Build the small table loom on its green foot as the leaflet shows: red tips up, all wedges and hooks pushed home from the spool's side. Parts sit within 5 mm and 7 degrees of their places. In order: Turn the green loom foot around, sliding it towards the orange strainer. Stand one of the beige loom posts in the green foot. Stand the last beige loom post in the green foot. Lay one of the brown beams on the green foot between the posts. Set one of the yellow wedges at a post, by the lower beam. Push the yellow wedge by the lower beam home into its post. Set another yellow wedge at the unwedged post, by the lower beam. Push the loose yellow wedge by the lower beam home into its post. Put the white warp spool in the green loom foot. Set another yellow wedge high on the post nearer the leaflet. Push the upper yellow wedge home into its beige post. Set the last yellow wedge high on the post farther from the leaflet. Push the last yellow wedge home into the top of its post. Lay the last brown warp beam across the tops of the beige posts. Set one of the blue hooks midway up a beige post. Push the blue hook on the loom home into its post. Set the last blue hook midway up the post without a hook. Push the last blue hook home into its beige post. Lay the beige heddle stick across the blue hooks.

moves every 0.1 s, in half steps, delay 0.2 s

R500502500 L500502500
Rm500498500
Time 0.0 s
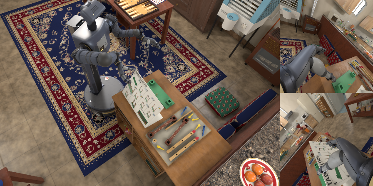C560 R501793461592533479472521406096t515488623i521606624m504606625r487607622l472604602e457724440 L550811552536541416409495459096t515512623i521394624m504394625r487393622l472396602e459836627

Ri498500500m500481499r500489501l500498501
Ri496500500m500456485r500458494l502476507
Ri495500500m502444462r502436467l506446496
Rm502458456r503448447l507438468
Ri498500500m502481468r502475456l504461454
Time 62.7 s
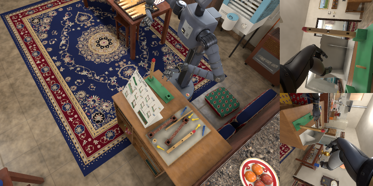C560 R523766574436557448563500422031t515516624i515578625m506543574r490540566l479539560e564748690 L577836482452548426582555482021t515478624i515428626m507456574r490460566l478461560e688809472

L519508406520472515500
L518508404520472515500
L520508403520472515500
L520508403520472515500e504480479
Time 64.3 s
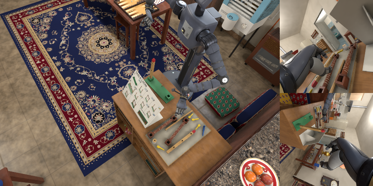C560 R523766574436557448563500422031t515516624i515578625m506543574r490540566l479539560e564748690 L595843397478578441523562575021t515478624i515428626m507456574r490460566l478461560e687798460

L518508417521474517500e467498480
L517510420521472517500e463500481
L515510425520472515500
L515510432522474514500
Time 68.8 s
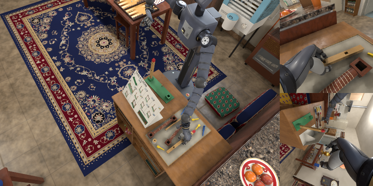C560 R523766574436557448563500422031t515516624i515578625m506543574r490540566l479539560e564748690 L605867349470593478442500581013t516473624i515435625m507456574r490460566l478461560e639797449

hold
Lt500496499i501507498
Lt501487496i503518495m500500497r500500497l501499498
Lt502478492i505527490
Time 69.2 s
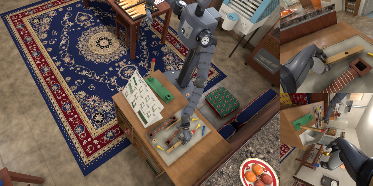C560 R523766574436557448563500422031t515516624i515578625m506543574r490540566l479539560e564748690 L605867349470593478442500581010t515470624i515435625m507456575r490460566l478461560e639797449

Lt502475490i504526489m500500497r500500497l501500497
Lt503474490i505525489m500500497r500500497l501500497
Lm500500497r500500497
Li503526489m500500497r500500497l500500498
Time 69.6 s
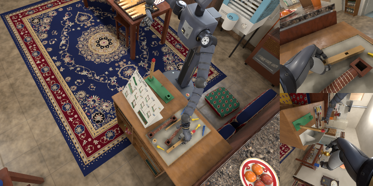C560 R523766574436557448563500422031t515516624i515578625m506543574r490540566l479539560e564748690 L605867349470593478442500581007t516470624i517439625m507456571r490460563l479460557e639797449

Lm500500497r500500497l500500498
hold
Lm500500497r500499497l500499498
L501500497
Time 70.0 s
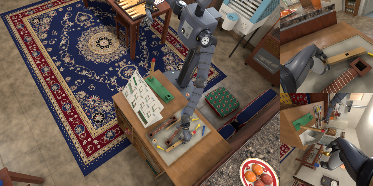C560 R523766574436557448563500422031t515516624i515578625m506543574r490540566l479539560e564748690 L605867349469593478442500581007t514470624i515439625m507456568r490460560l479460554e639797449

L499492498m500500497l500499498
L499480498
L500466500m500499498r499499499
L500452500
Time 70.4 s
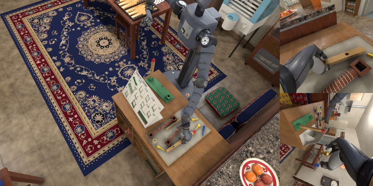C560 R522766574436557448563500422031t515516624i515578625m506543574r490540566l479539560e564748690 L605866349470593478442500581007t515470624i515439625m507456565r490459557l479459552e640798449

L501444497
L500456500r500498499l500499499
L500480500e516490493
Le506492495
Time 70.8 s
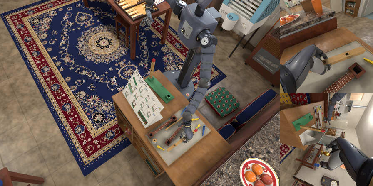C560 R523766574436557448563500422031t515516624i515578625m506543574r490540566l479539560e564748690 L606855349470593478441500581008t515470624i515439625m507455563r490459557l478459552e647798448

hold
hold
hold
L500482500
L499464503500502500500
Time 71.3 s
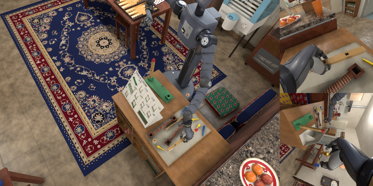C560 R523766574436557448563500422031t515516624i515578625m506543574r490540566l479539560e564748690 L605854349470593478442500581008t515470624i515439625m507455563r490457556l478458551e648797448

L500462504503512497500
L500468509506524493500
L498472510507532492500
L497478512507534492500
